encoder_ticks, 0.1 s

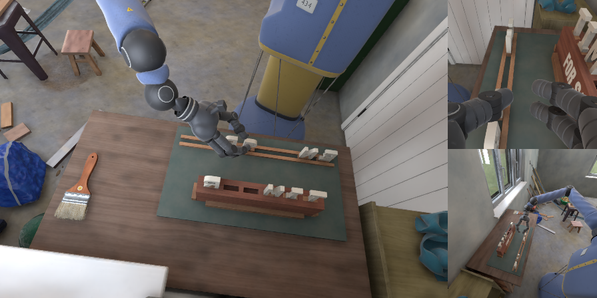R joints 103 49 -106 111 -36 40 150, 670 -40 141, -26 76 -59, 94 33 1, 21, tips 0 -23 176, 15 21 178, -15 21 178. Torso joints 552. Base. Camera 1011 17 736, -44 -14 -89, -45 89 8
3215,2610,840,3313,1637,2505,3757,21,0,-23,176,15,21,178,-15,21,178,552,0,0,2048

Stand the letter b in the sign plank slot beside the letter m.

3216,2646,817,3341,1630,2507,3730,22,0,-22,176,15,21,178,-15,21,178,550,0,0,2048
